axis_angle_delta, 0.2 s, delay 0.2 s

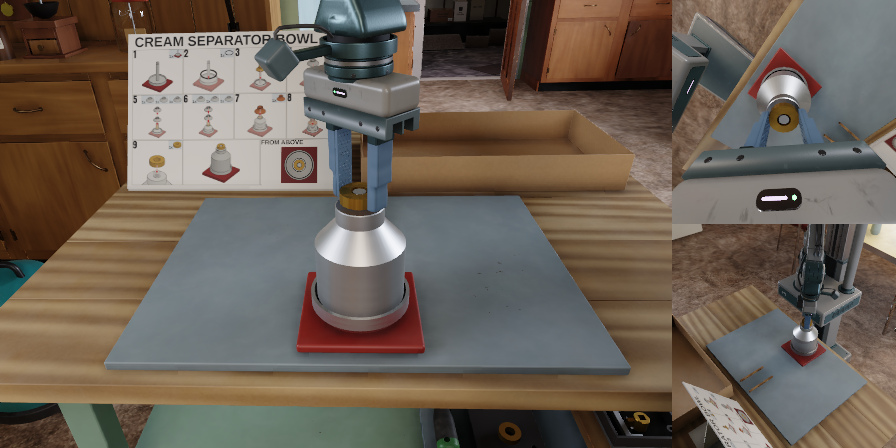R 380 311 176, 0 0 -100, 70 71 0, 40. Base. Camera -69 308 393, 87 5 -50, 5 -100 -3

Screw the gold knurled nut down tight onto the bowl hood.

position: 0.1 0.0 0.1; rotation: 0.00 0.00 -1.00 23.9; gripper: 3.4
base: 0.0 0.0 0.0
